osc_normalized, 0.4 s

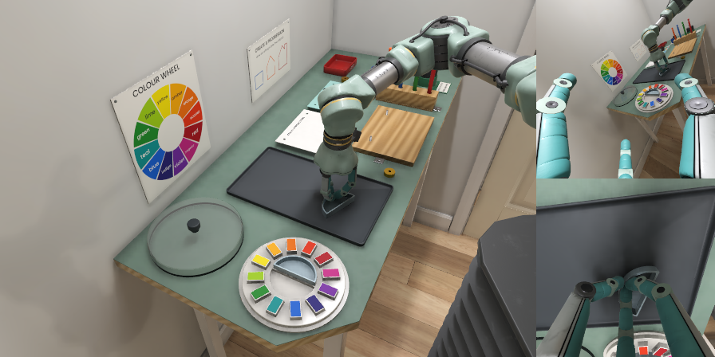R 356 -436 824, 0 0 -100, -39 92 0, 1, tips 0 -11 146, 6 4 146, -5 4 146. L 425 106 1051, 23 -97 -7, -97 -22 -4, 142, tips 0 82 147, 71 -41 147, -71 -41 147. Base. Camera 476 229 1460, 4 -75 -66, -100 0 -6

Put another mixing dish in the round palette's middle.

[0.011, 0.029, 0.170, 0.001, 0.003, 0.056, 1.00, 0.000, 0.000, 0.000, 0.000, 0.000, 0.000, 0.000, 0.000, 0.000, 0.000, 0.000, 0.000, 0.000, 0.000, 0.000, -1.00, 0.000, 0.000, 0.000, 0.000, 0.000, 0.000, 0.000, 0.000, 0.000, 0.000, 0.000, 0.000]
